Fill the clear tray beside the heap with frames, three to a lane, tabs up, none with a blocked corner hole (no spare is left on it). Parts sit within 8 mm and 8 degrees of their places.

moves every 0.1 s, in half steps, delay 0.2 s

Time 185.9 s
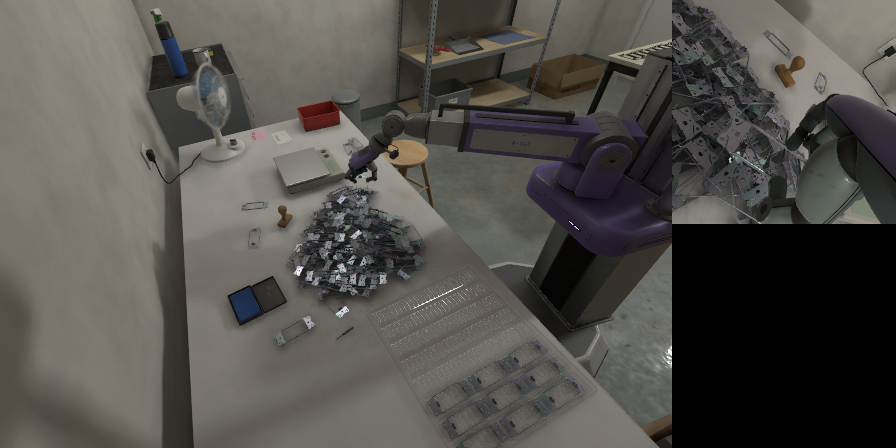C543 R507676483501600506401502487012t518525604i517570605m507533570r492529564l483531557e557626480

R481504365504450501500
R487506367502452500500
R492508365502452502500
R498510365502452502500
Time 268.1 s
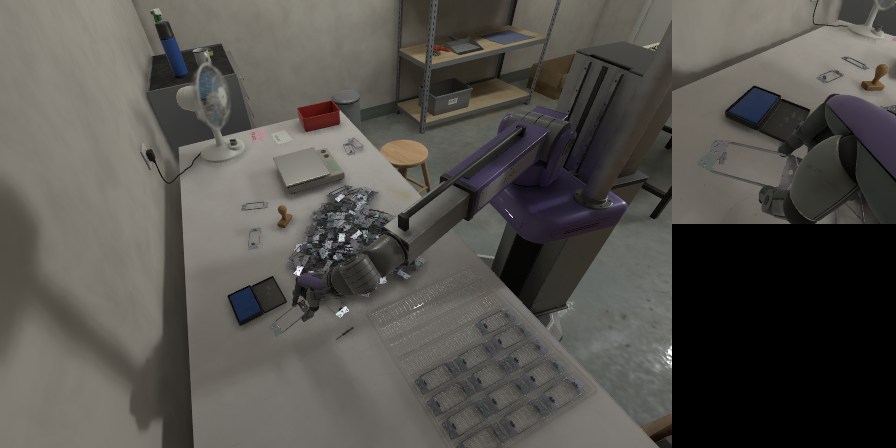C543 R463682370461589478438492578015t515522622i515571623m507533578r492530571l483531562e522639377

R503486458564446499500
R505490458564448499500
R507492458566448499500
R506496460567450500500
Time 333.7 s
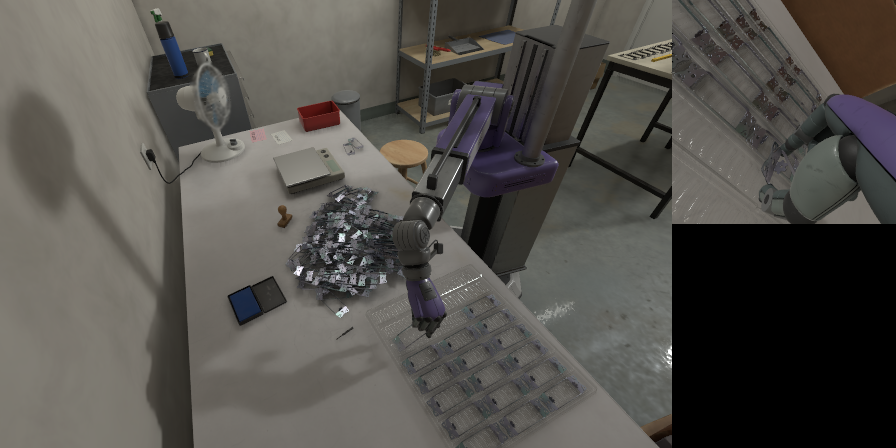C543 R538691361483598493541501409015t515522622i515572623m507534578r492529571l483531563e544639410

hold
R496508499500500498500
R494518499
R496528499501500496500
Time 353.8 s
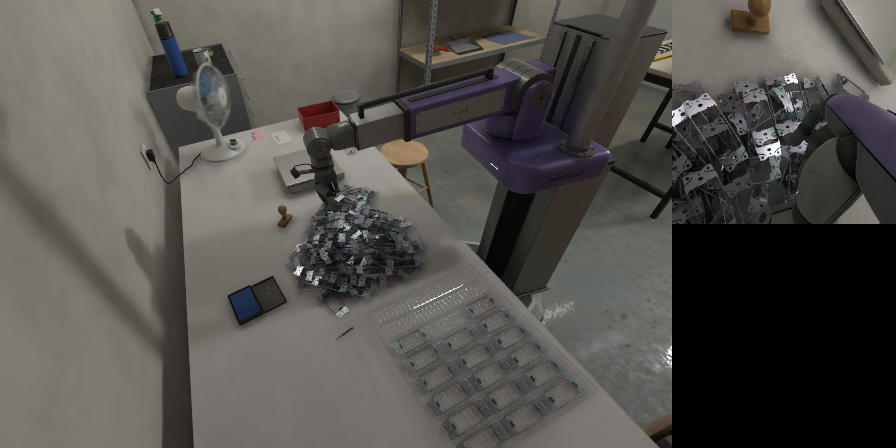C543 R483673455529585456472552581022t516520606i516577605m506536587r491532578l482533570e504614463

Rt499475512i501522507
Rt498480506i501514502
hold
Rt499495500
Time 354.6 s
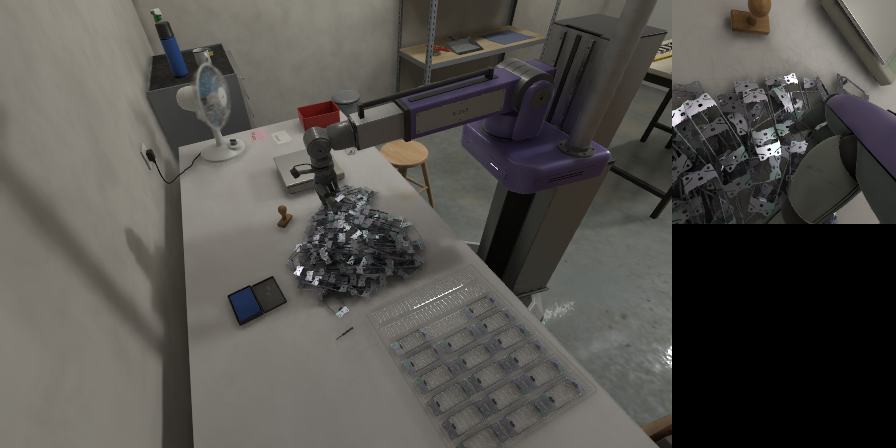C543 R483673455529585456472552581065t515490622i516603619m506536587r491532578l482533570e504614463

R482492496504504499500t500511500i500491502
R475490493504506499500t500511500i500493502
R469492493507506497500t500511500i500495501
R467494491507508497500t499510500i499496501
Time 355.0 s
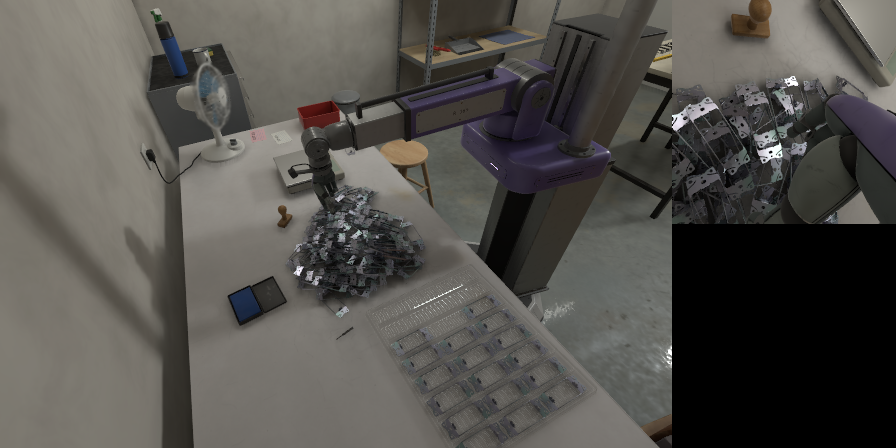C543 R481673455529585456473551582051t516500622i516596620m506536587r491532578l482533570e502613462

R465498491509508496500t499508500i499493501
R465502491509510496500t500506500i500493501
R468510489511508494500i500492501
R470514489512508492500t500503500i500491500
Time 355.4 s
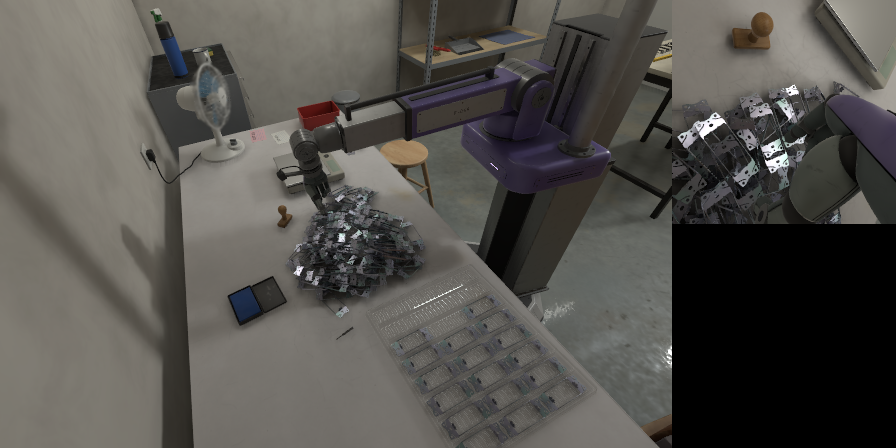C543 R473672453529587460479547586034t515513622i515588622m506536587r491532578l482533570e491613457

R473520492512508492500t500503500i500492500
R475524493512510492500t500504500i500494500
R481528494512508492500t500506500i500494500
R483530494512508492500t500505500i500495500
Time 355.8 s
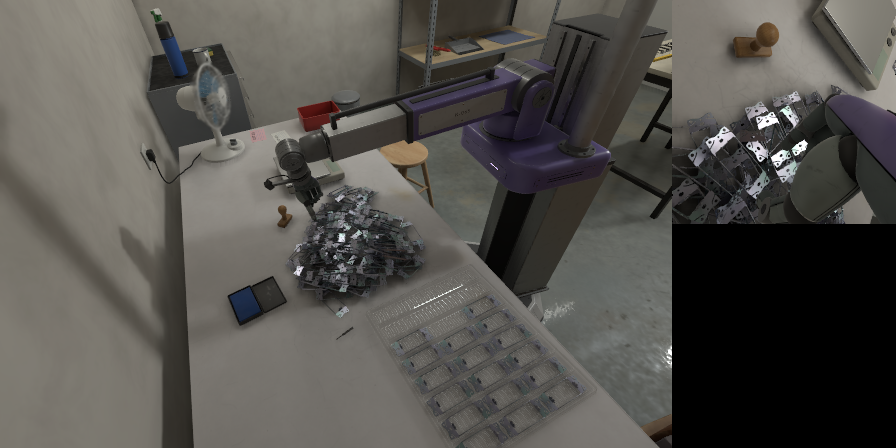C543 R467675451531588465487541590024t515518622i515578623m506536587r491532578l482533570e482617451

R487532495512506492500t500499500
R489534496512506492500t500499500i500498500
R491534496510506492500t500500499i500501500
R494532499508506493500t500506499i500496500m500499499r500499498l501500499
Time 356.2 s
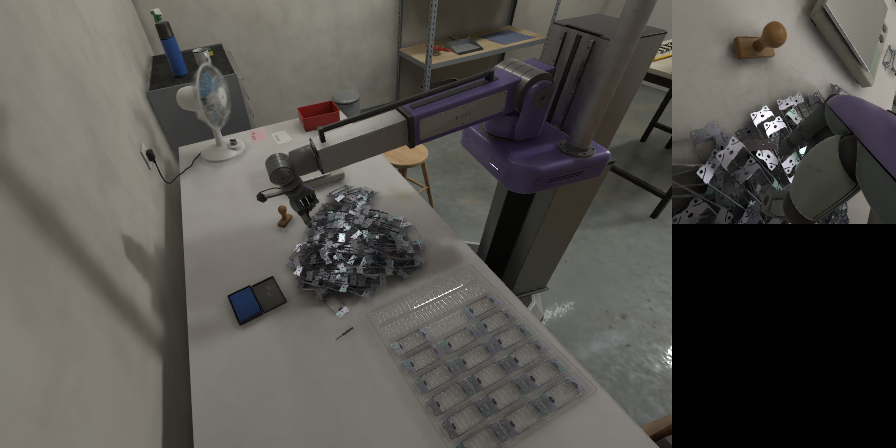C543 R464681450534589470493534594018t515521622i515573623m506536587r491532578l482533570e476624447

R496522499507504495500t500501500i500501500m500500501r500499500l500500501
R498514500t500501500i500499500m500500501
R500506500502502498500t501506499i501494499m500500498r500499498l501500499
R502502502t500501500i500499500m500500499r500500499l501500500
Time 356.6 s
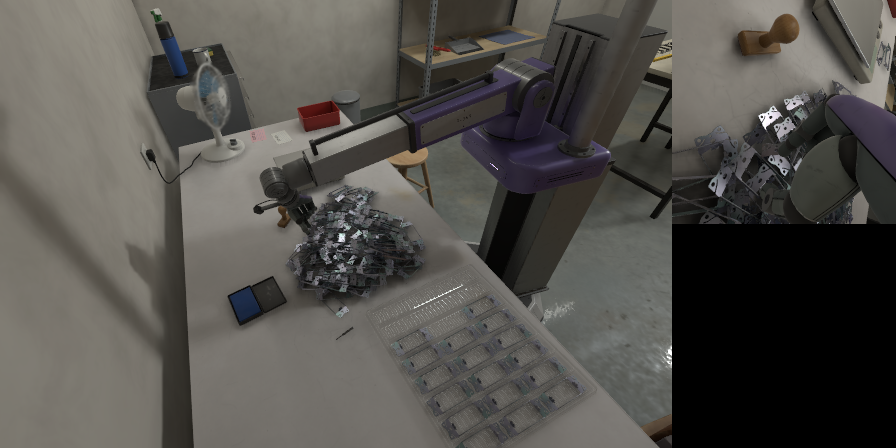C543 R463687449537589474498529596015t515524621i515572623m506536587r491531578l482532570e472630444

Rt500506499i500495499m500499498r500500498l501500499
Rt499497501i499504501m500500501r500500501l500500501
Rt500497501
Rt500492501i500508501
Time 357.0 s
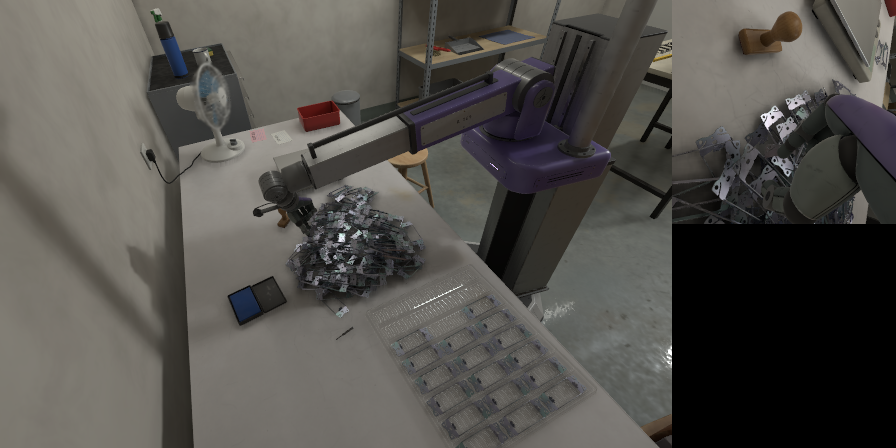C543 R463688449537589474499528596009t515528621i516568622m506536585r491531577l482532569e472630444

Rt500492500i500506500
Rt500494500
hold
hold
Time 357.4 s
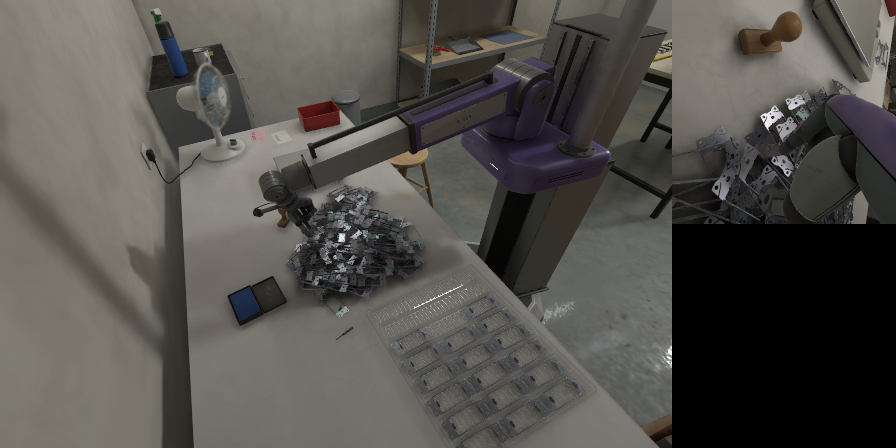C543 R463688449537589474499528596021t515520622i515576623m506536586r491531578l482532570e472630444

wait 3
R502502500
R502508498
R503518495
R504528493
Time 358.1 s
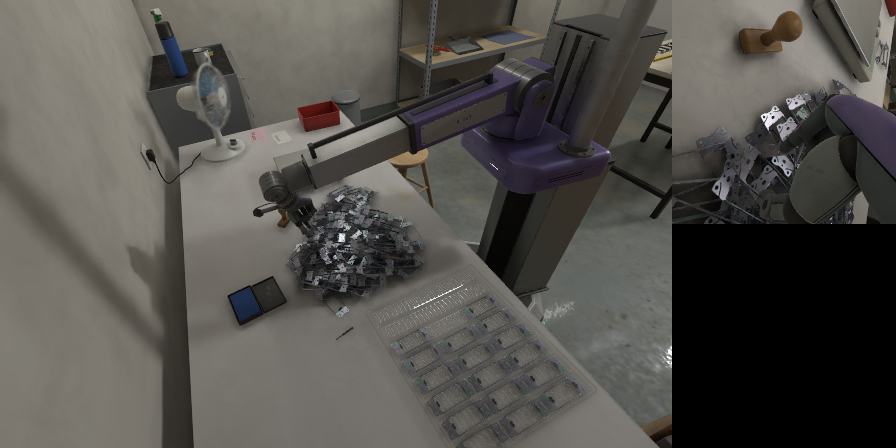C543 R463689449537589474499528596024t515518622i515576623m506536586r491531578l482532570e472631444

R506532491
R506528493i500501499
R505518497i500501499
R502508498
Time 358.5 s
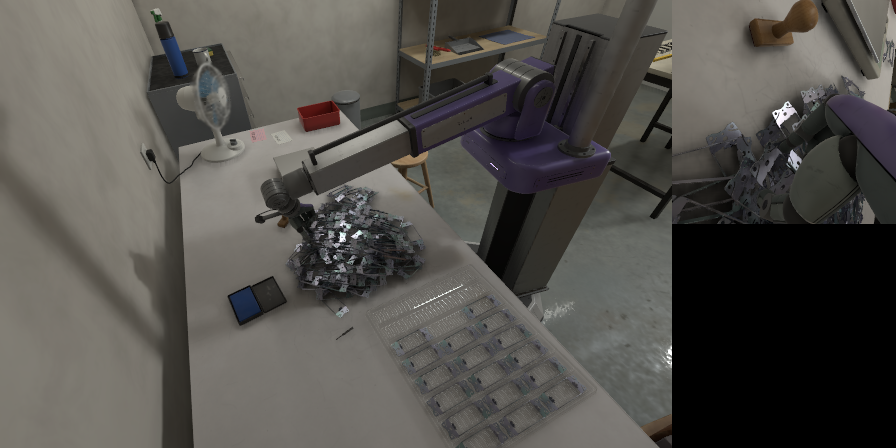C543 R463694448537589474499528596024t515518622i515576623m506536586r491531578l482532570e472636442

Ri500502499
hold
hold
hold
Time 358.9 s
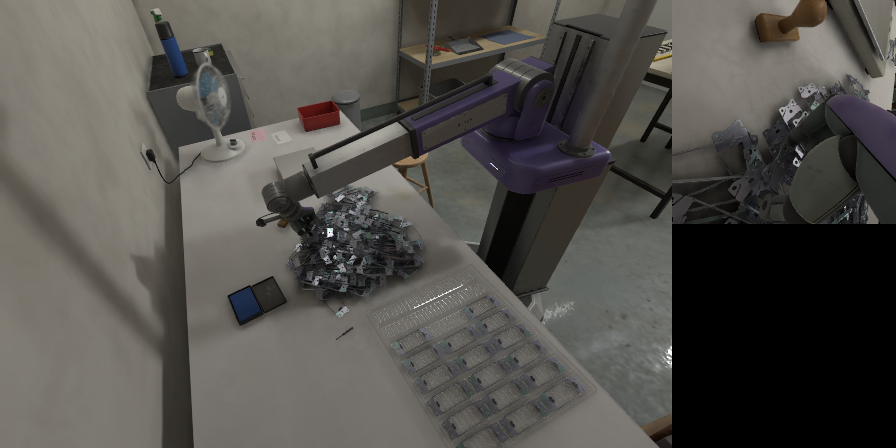C543 R463696447537589474499528596024t515518622i515577622m506536586r491531578l482532570e472637442

R501494504
R501490504
R501488506i499502501
R501488504
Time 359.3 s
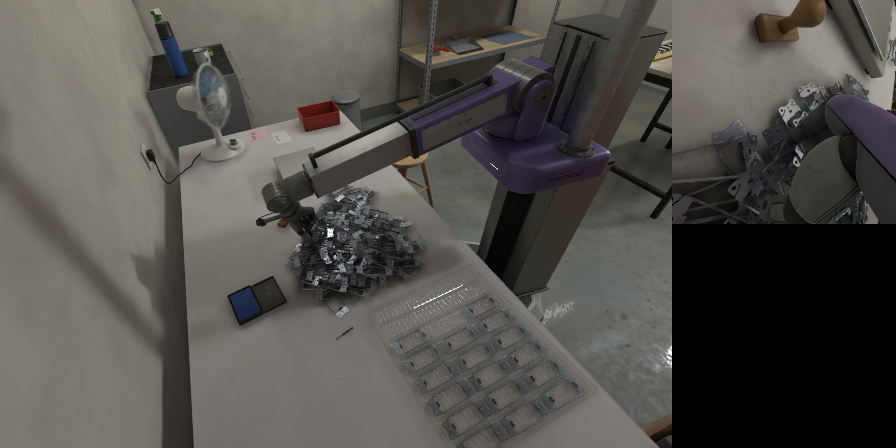C543 R463695447537589474499528596024t515518622i515577622m506536586r491531578l482532570e472636442

hold
R502494502
hold
Ri500499500
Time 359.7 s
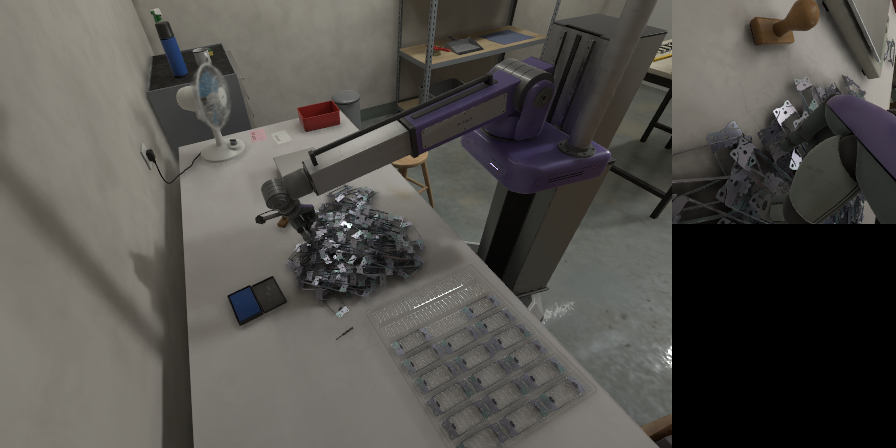C543 R463694448537589474499528596025t515518622i515579623m506536586r491531578l482532570e472635442

hold
Ri500505500
R499488504t501505499i501501500m500500499r500500498l501500500
R498474508t501511498i501494500m500498496r500499496l501499497
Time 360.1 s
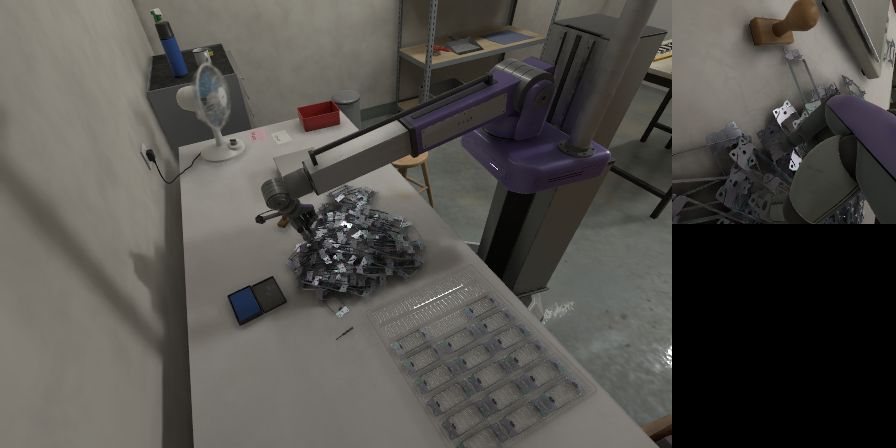C543 R463693448537589474499528596025t515518622i515578623m506536586r491531578l482532570e472635443

R498442510501504504500t501514497i501488500r500499496l502499496
R502414509502510509500t499494501i499501500m500501502r500501501l500501502
R521398508505518513500t499489502i499506500m500501503r500501502l500501502
R539406508509526514500
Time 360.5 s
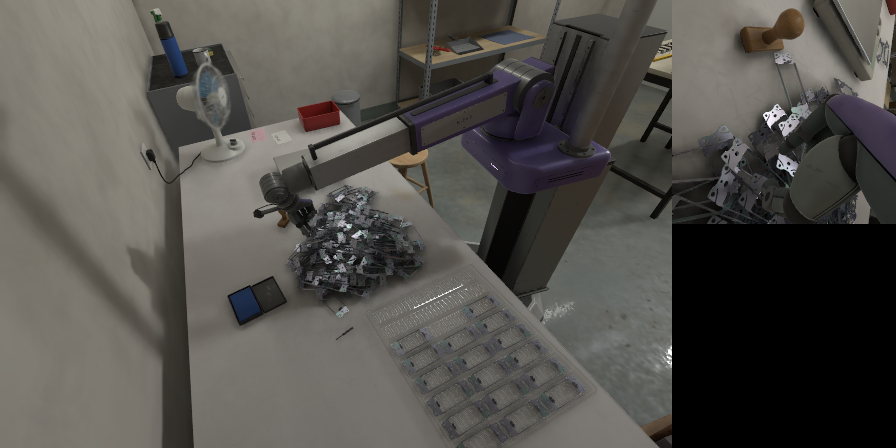C543 R463684449534590474501527596011t516528620i516572623m507535584r492530576l483531567e473626444

R551434509512528513500m500501501l500501502
R547468508509522506500
R534490505506514501500
hold
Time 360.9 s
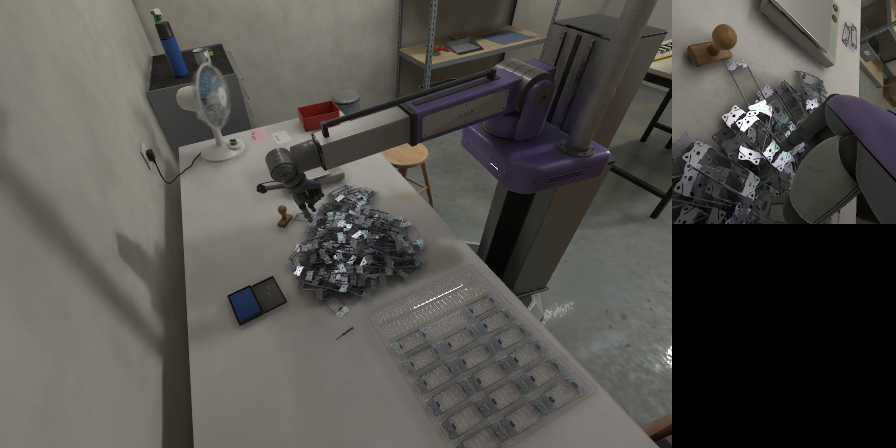C543 R470671450522594475514522597027t515516622i515579623m507536587r491531578l482532570e483615444

hold
hold
hold
R501500504495490497500t500503500i500504500
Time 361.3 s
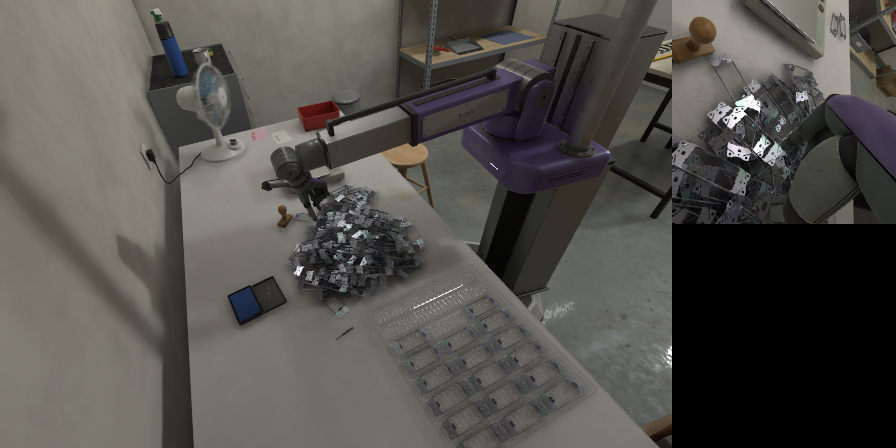C543 R472671450522594476517521596027t515516622i515579623m507537587r491531578l482533570e484615444

R501500504487478495500t500506500i500501500
R501502504475458491500i500497500
R499504504466442489500t500504500i500492500
R500506508460432487500t500503500i500493500
